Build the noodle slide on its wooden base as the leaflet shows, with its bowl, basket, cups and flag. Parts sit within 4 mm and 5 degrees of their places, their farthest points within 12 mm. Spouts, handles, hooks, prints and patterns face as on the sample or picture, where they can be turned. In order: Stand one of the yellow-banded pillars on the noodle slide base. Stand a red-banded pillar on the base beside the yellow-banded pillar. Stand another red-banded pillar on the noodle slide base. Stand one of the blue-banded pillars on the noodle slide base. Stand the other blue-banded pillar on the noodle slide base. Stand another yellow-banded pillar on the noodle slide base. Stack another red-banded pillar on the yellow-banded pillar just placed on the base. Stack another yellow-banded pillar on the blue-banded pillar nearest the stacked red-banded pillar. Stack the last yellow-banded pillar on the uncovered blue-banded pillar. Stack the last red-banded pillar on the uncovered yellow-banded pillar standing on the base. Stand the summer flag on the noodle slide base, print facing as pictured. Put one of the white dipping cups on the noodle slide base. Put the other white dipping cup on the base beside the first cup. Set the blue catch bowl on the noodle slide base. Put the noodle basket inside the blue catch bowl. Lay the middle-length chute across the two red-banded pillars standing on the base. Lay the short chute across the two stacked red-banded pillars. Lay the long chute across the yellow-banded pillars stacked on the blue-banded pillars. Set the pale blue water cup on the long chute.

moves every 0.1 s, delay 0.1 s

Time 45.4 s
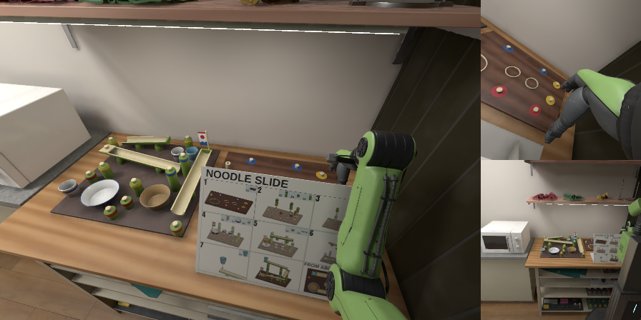C541 R567607347501600500522500598096t515488623i521606624m504606625r487607622e556618282 E513541

hold
R503498500501501499500
R507496499503502499500
R513494497505504498500
R519491496507506497500
R527485496507508496500
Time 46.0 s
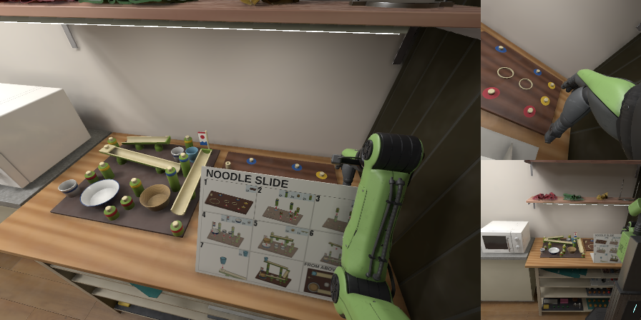C541 R573604347504600507528492596096t515488623i521606624m504606625r487607622e560618281 E513541

R536479495507510495500
R540474500504509494500
R541471508499506494500
R534474517493502497500
R524483524489499500500
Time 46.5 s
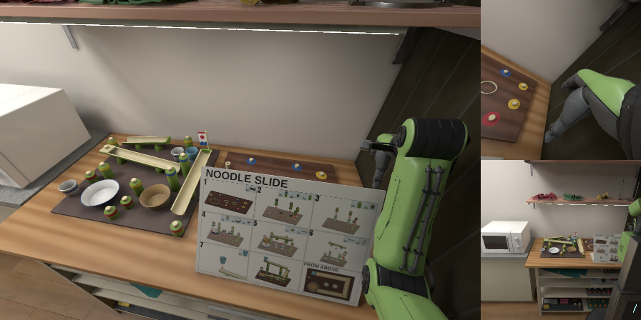C541 R591592349514599509539486591096t515488623i521606624m504606625r487607622e572611283 E513541

R515492525487497503500
R509498523486496505500
R506503522486497506500
R505507521488497506500
R503509521490498505500
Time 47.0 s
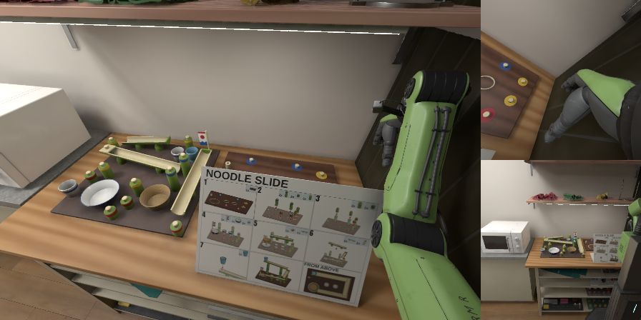C541 R598590361507598484534513593096t515488623i521606624m504606625r487607622e575591295 E513541

R503510522492499505500
R502511523495500505500
R502512526499501504500
R500514530503503503500
R498515533507505502500
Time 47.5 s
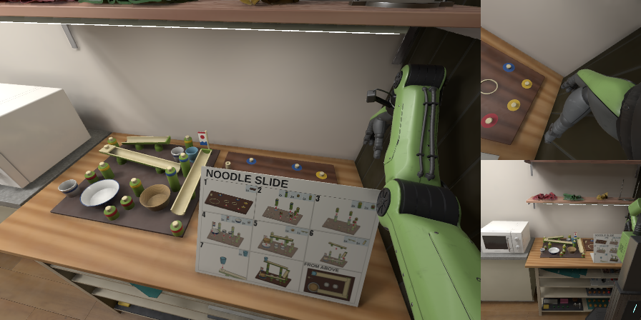C541 R599596375497597474532525591096t515488623i521606624m504606625r487607622e573572302 E513541

R496515531509506502500
R494513526509506502500
R495509517507505501500
R497504508
hold
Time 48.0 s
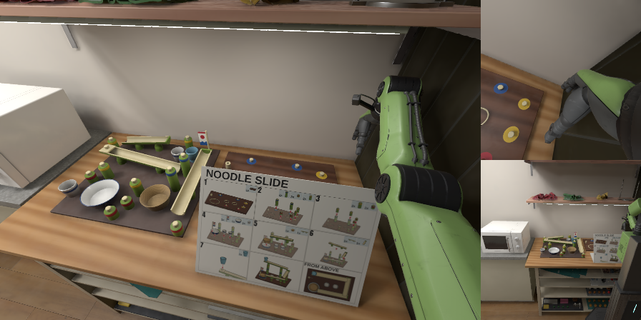C541 R597602387492599486539516590096t515488623i521606624m504606625r487607622e571568303 E513541

R500500500500500500500
R500500500
hold
hold
B498500505
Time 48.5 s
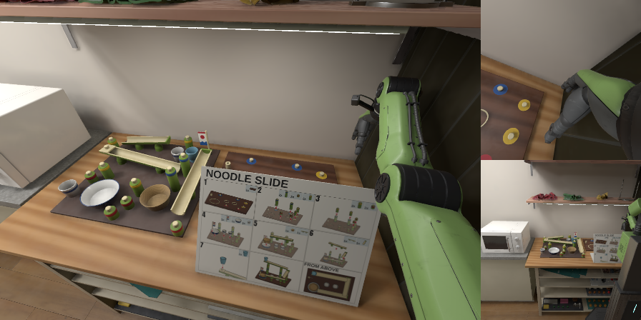C541 R597602387492599486539516591096t515488623i521606624m504606625r487607622e571567303 E513541

B493500517
B486500534
R497498499 B480499549
R496498499 B476499560
B473498565
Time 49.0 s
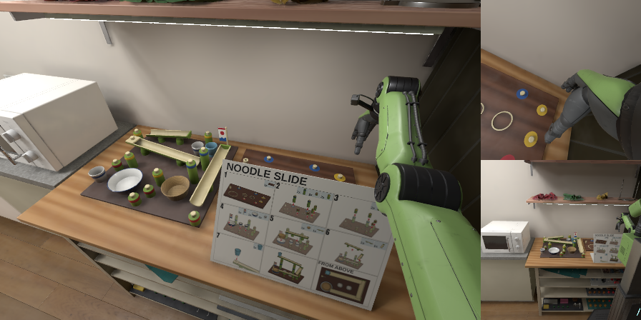C541 R596602387492599486539516591096t515488623i521606624m504606625r487607622e571567303 E513541

R500501500 B472498567
B473498564
B477499556
B481499545
R502501501500500500500 B487499531
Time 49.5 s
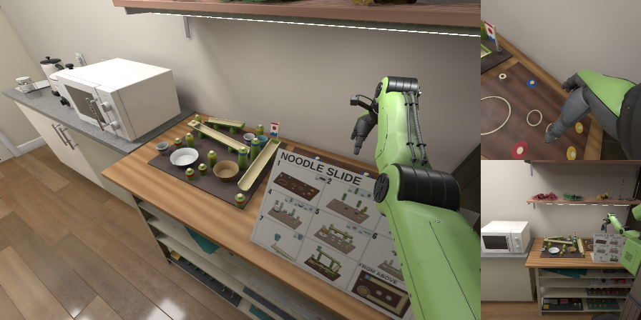C541 R596602387492599486539516591096t515488623i521606624m504606625r487607622e571568303 E513541

R502501500 B494500515
R503500500 B499500507
R502501501 B501500514
B502500527
R496499501 B503500541
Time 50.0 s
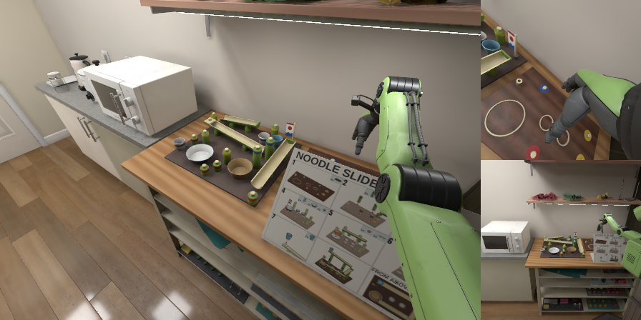C541 R596602387492599486539516591096t515488623i521606624m504606625r487607622e571568302 E513541

B503500552
R499500501 B504500561
R500501500 B504500567
R499500500 B504500572
B505500574
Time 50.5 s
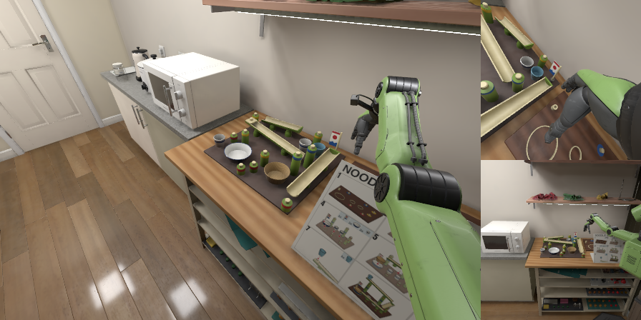C541 R596602387492599486539516591096t515488623i521606624m504606625r487607622e570568303 E513541

B505500575
B505500573
R500500500 B504500570
B504500563
B503500554
